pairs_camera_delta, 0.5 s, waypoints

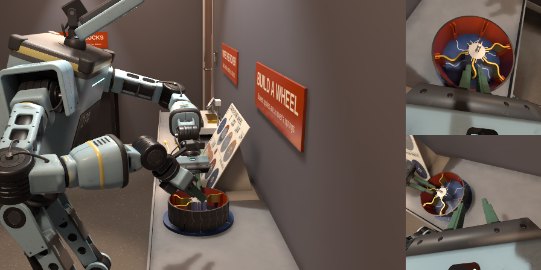R -18 162 1198, 54 57 61, 63 21 -75, 39. L -25 187 1429, 12 90 -42, -98 4 -20, 12. Camera 630, 0 -96 -27

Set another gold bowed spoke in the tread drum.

R: position x=+0 y=+0 z=+0 | L: position x=+1 y=+11 z=+3 grip=-12
